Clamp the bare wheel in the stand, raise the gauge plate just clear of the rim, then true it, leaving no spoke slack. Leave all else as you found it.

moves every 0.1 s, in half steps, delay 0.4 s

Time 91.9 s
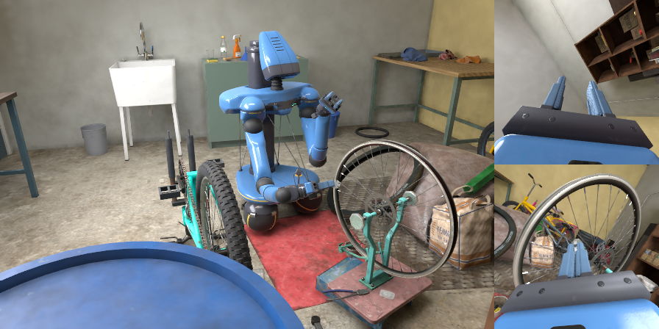C522 R597685632598486511501444417005e522716701 L600597671504461408576561477043e597697746

R498572520511484529500 L459606470535502487500
R491570520510484531500 L460606473532502488500
R487568520513484530500 L463608477532502488500
R482566520513484530500 L463610480532502488500
R475562520513484530500 L466612483532502488500
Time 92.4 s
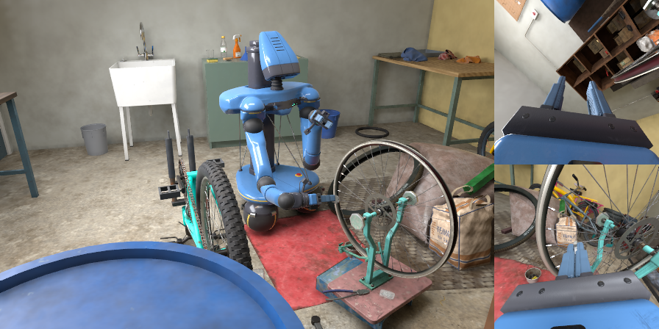C522 R598705638596512526529456415005e523713698 L588624662502492400584555497043e590703751

R468558521514484528500 L467612486530502487500
R473544515511488522500 L469612490529502489500
R487522507506494510500 L473614492529502489500
L476612494529500489500
L480612496529500489500
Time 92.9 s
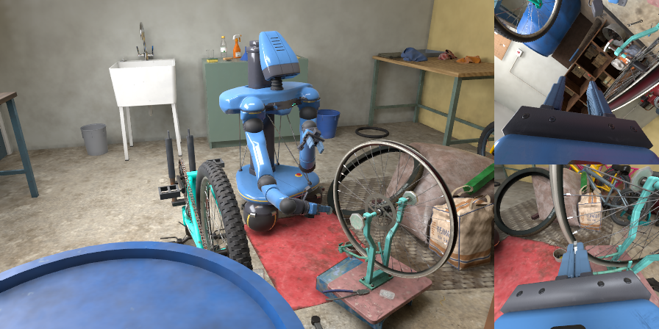C522 R592722644584534543551478417005e524710696 L579654657501521402590543510043e585710757

L483614497527500488500
L488616500526500490500
L495616502526498490500
L499612502526498490500
L505612503524496490500
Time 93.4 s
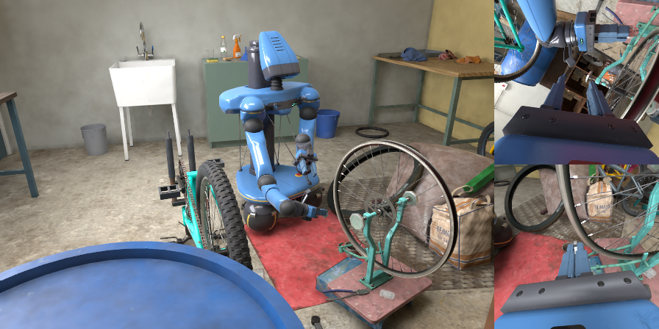C522 R590725645581537546554482418005e524709695 L572685656504546412594529520043e582715763

L512614502522494489500
L521612500522494489500
L528608499521492491500
L536604497517490494500
L546602496514488492500
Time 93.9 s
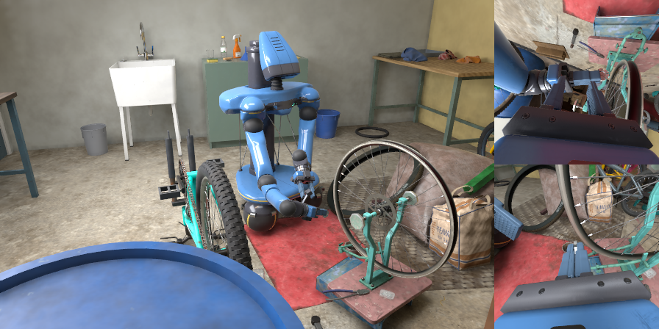C522 R591725645581537546554482418005e524709695 L573717657512565425595515528043e582720768

L554596493511488492500
L563590489510486494500
L571582487506484497500
L578574486502484497500
L585564483499484497500
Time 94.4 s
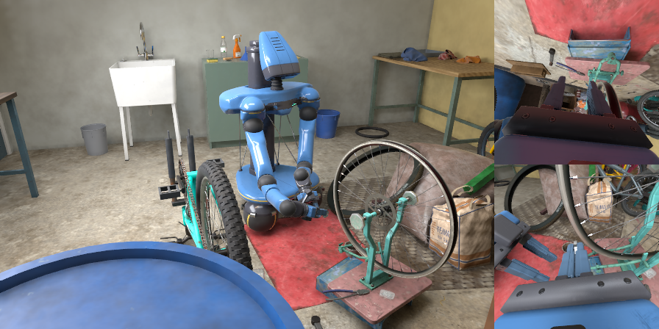C522 R591725645581537546554482418005e524709695 L584745656524574438592502539043e585721769

L591554480496484500500
L573538484496486500500
L534518492
hold
hold
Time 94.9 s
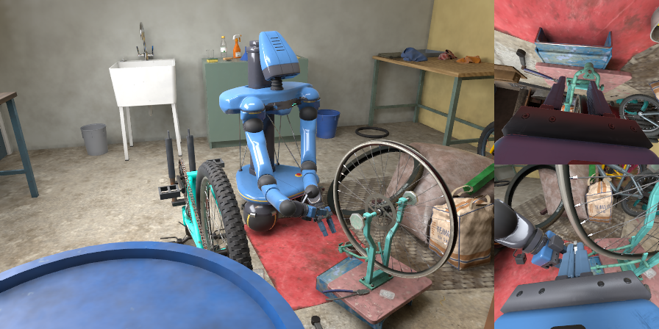C522 R591725645581537546554482418005e524709695 L607765652535575444585499552043e591718765

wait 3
L500502500
hold
hold
L498502499
hold
L502506497
L511524488
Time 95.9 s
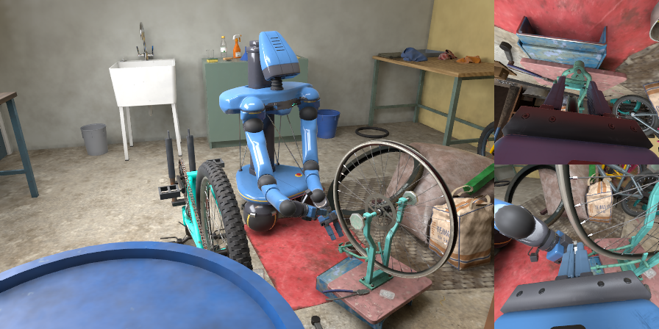C522 R591725645581537546554482418005e524709695 L611766652537574444583500555043e593718764

L519538478500502500500
L517534477
L511524483
hold
hold
hold
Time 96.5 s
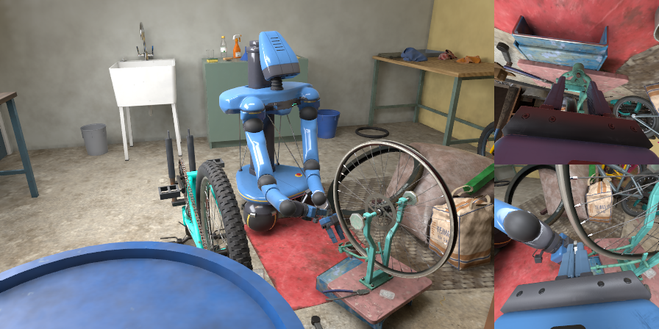C522 R591725645581537546554482418005e524709695 L614771649537574444584500554043e594713759

L499504497500500500478
hold
hold
hold
hold
